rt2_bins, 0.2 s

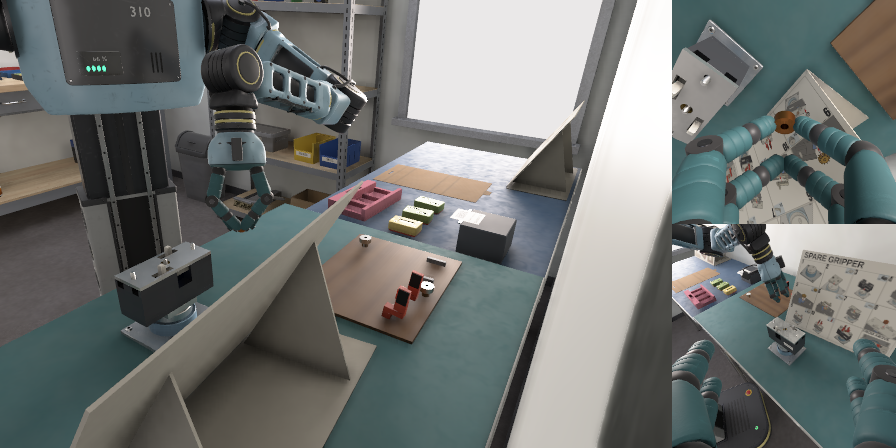R 325 -302 351, 30 83 -48, 93 -37 -6, 112, tips 19 -66 131, 19 66 131, -19 66 131, -19 -66 131. L 455 69 173, 29 -12 -95, 36 93 0, 13, tips 19 15 130, 19 -14 131, -19 -6 128, -19 6 128. Base. Camera 1032 -160 460, -74 52 -42, 56 83 4

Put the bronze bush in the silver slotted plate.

0 128 128 128 128 128 128 0 128 128 128 128 128 128 128 128 128 128 128 128 121 93 125 128 125 109 255 128 128 128 128 128 128 128 128 128 128 128 128 128 128 128
